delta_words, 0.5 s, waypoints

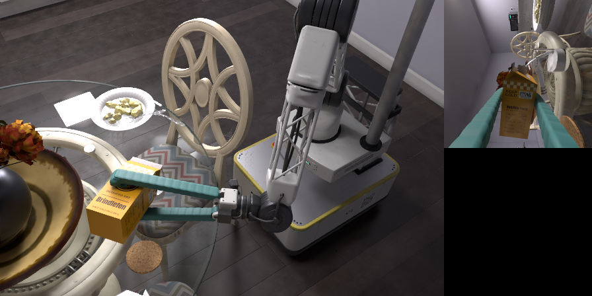R -258 946 696, -100 -4 8, -5 99 -15, 96. Camera 1853, 1 74 68, 100 -1 0

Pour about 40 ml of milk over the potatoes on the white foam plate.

R left 1 up 2 away 1 tipnear 1 close 17
